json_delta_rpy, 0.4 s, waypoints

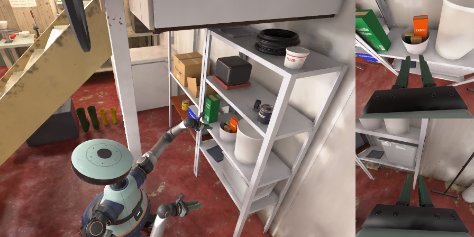R 452 137 830, 52 74 -43, 82 -57 1, 15. L 339 650 980, 41 74 -54, 87 -49 -1, 23. Camera 643 -558 1938, -34 74 -59, 91 42 1

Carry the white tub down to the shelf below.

{"done": true}
